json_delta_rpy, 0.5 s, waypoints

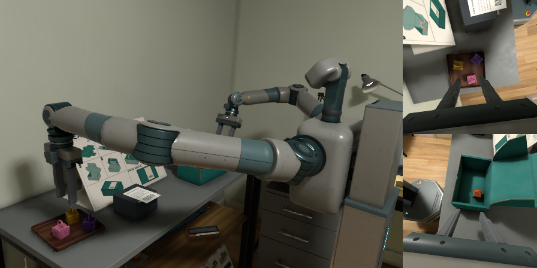R 605 -143 894, -1 43 -90, 100 2 0, 59. L 608 671 908, 0 -1 -100, -100 -5 1, 55. Camera -251 1096 1369, 60 -75 -27, -77 -63 5

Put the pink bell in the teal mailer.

{"right": {"position": {"x": 0.1, "y": -0.1, "z": -0.4}, "rotation": {"roll": 0.0, "pitch": 0.1, "yaw": 0.0}}, "left": {"position": {"x": 0.7, "y": 31.7, "z": -29.9}, "rotation": {"roll": 0.5, "pitch": -0.1, "yaw": 3.8}}}
